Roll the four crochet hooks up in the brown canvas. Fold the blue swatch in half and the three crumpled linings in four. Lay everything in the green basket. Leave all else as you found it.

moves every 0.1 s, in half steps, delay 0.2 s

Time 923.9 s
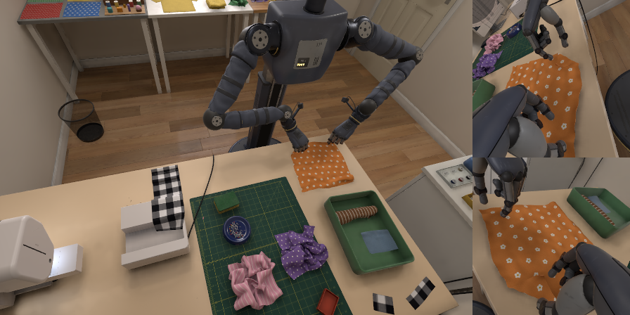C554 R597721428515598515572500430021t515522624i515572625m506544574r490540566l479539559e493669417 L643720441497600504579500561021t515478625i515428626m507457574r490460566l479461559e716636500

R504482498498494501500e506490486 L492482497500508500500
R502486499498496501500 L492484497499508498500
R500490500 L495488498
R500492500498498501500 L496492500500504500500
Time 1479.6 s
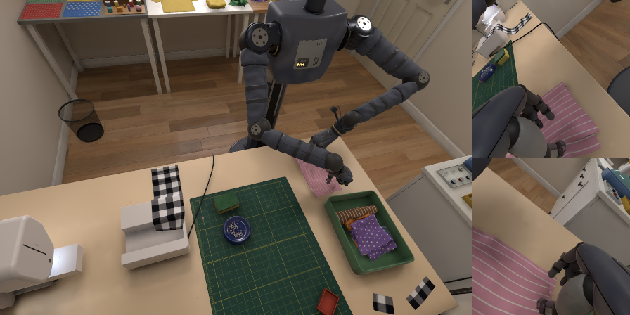C554 R630719381500600501598500521021t515521624i515572625m506544573r490541565l478540558e538674410 L616719426500600500596500529021t515479625i515428625m506457574r490459566l479461559e706639461

R471482501506522499500l500499501 L513484500505478504500
R465484502506524499500 L517488498504476503500
R459484503505524502500 L521490498504476503500
R456486503505524502500 L523490497505476502500
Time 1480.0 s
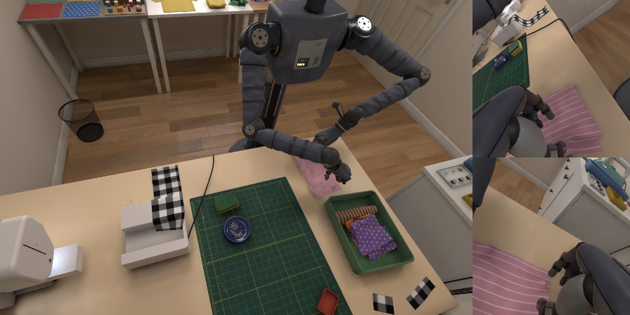C554 R624714381501600504600499505022t515521624i515573625m506544574r490540566l478539559e531676412 L619715426497600502589501545022t515479625i515428625m506457574r490459566l479461559e709639467

R457488504506524499500 L525490496505476502500
R457490504506524499500 L525492496505476504500
R458494506505522502500 L524494494505476504500
R463496506505522502500 L523494492504478503500
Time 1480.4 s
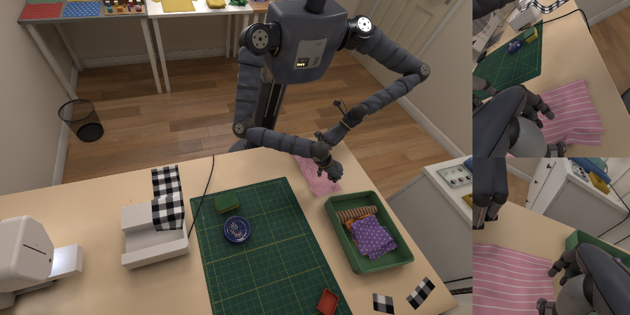C554 R615711382502600508599499487022t515521624i515573625m506544574r490540566l478539560e521678415 L624713425494600506580501560022t515479625i515428625m506457574r490459566l479461559e712638474

R471496509504524500500 L519494493504478503500
R476498510504524500500 L517496493504476503500
R480500510504524498500 L515498494504476503500
R483500511504524498500 L512498494502476504500
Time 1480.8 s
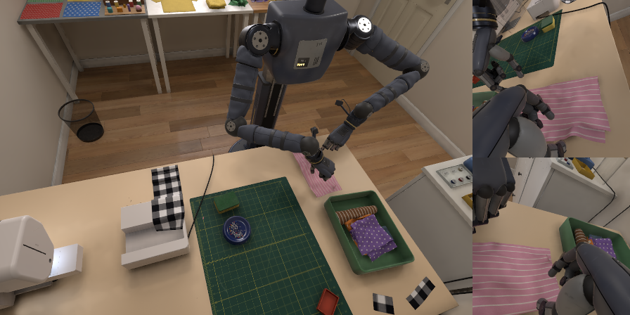C554 R608711384504599511595500469022t515521624i515573625m506544574r490540566l478539560e514680420 L628712423491599507568501573022t515479625i515428625m506457574r490459566l479461559e713638479

R484500513504524498500 L510498493502476504500
R482500514504524498500 L509498491502476504500
R482502514504524498500 L509498491500476504500
R485500515503522496500 L510498493500476504500
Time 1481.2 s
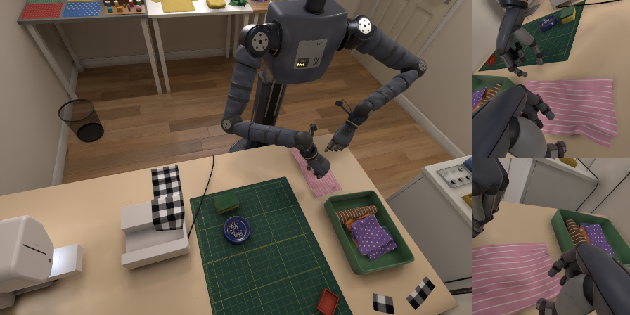C554 R605711387508599513588499453022t515521624i515573625m506544574r490540566l478539560e510683426 L631712422487599507554501584022t515479625i515428625m506457574r490459566l479461559e713640482

R485500515503522496500 L510498493502476504500
R486500516504524498500 L509498491502476504500
R486500516504524498500 L506498490500476504500
R488500515504524498500 L506498490500476504500e498506505
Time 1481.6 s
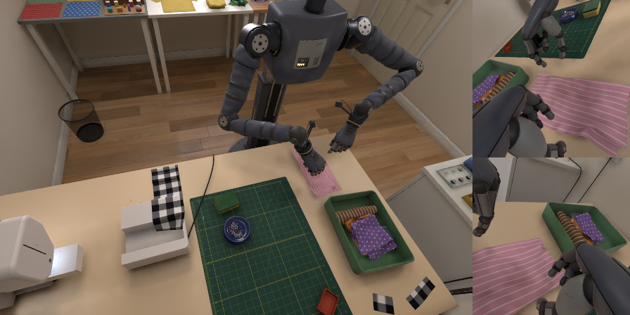C554 R602711390512598513578498438022t515521624i515573625m506544574r490540566l478539560e508686433 L633711420483598505538502593022t515479625i515428625m506457574r490459566l479461559e713642486

R488500515504524498500 L509498491501476502500
R489500517503524496500 L508500489501478502500
R487502518503524496500 L506500490500476504500
R490502519504524498500 L508498489500476504500
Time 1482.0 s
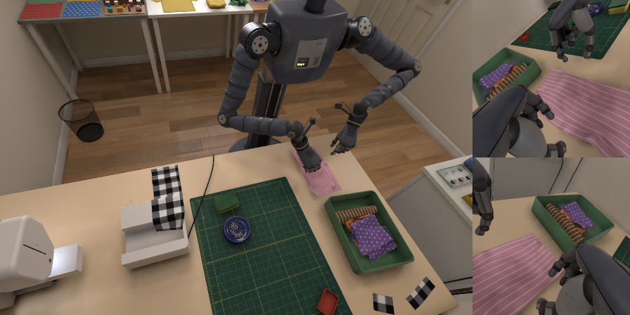C554 R599711393517598513566498425022t515521624i515573625m506544574r490540566l478539560e507688441 L634711418479598503521502598022t515479625i515428625m506457574r490459566l479461559e713644487

R491500521504522498500 L506500490502476504500
R491500521504522498500 L505500488502476504500
R491500518502522499500 L503500489501478502500
R494500514502518499500 L504500491499482503500
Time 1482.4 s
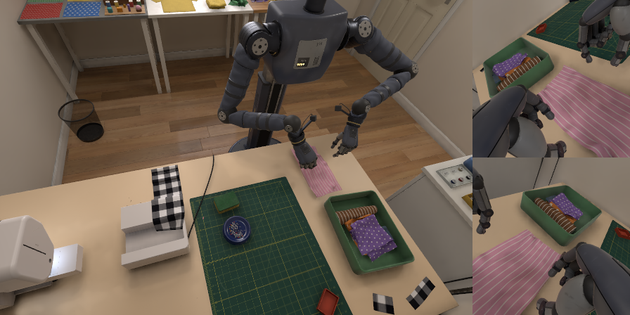C554 R597711398521597512552499414022t515521624i515573625m506544574r490540566l478539560e507691449 L635711415476597499503501600022t515479625i515428625m506457574r490459566l479461559e711647487

R497500511502512499500 L503500494499488503500
R497500508502510499500 L503500496500492500500
L499500498
L499500498500498500500
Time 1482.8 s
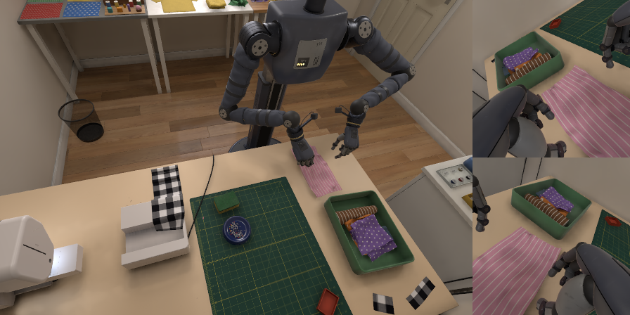C554 R596711400523597511542500409022t515521624i515573625m506544574r490540566l478539560e508692454 L636711413475597497493501600022t515479625i515428625m506457574r490459566l479461559e710649487

hold
hold
R503502501t500499500i500501500 L499502498500498500500t500501500i500499500
R504504500499502498500 L495502496
R507508496501502497500 L494504492499496503500
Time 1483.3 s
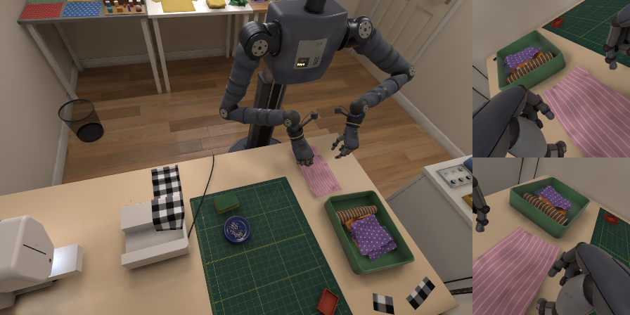C554 R596711400524597511542500409022t515521624i515573625m506544574r490540566l478539560e509692455 L636711413475597496491501600022t515479625i515428625m506457574r490459566l479461559e710650487

R511510494501502497500 L492508489500494504500
R512512494501504497500 L491512487500490504500
R513516495503506496500 L490514485498490505500
R513518495502506495500 L489518488498490505500
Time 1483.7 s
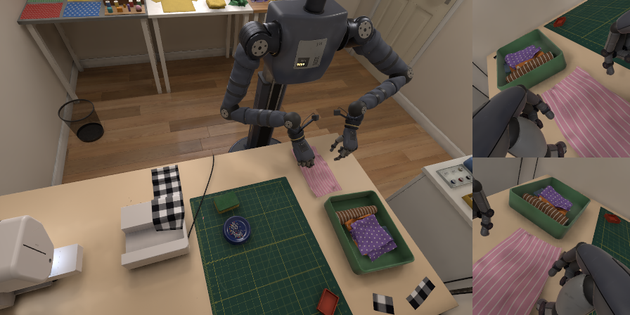C554 R599713399526596511540500408023t515521624i515573625m506544574r490540566l478539560e510693455 L634712411473596495487501599023t515480625i515427625m506457574r490459566l479461559e708653486

R512518494502506495500 L490518489500488504500
R511520494502506495500 L493518490499488503500
R507522496502506495500 L494520492497490504500
R505522497502506495500 L495522494498490505500e490516498
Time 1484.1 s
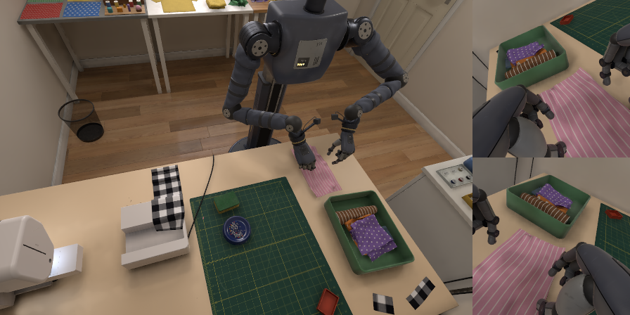C554 R602717398530595511535500406023t515521624i515573625m506544574r490540566l478539560e513693457 L632716408470595492478501598023t515480625i515427625m506457574r490459566l479461559e705658485

R505522497502506495500 L497524495498490505500e490514498
R504522498502506495500 L498522496498490505500
R500522500 L499524498499492503500
R498520501 L500524500498494501500
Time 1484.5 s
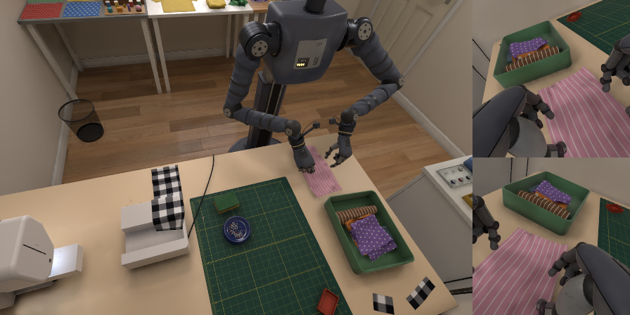C554 R603722397534593511531500405023t515521624i515573625m506544574r490540566l478539560e513694460 L631721407467594489471501596023t515480625i515427625m506457574r490459566l479461559e703661485

R500518500 L500522500
R500514500 L500516500500500500500
R500508500 L500510500
hold
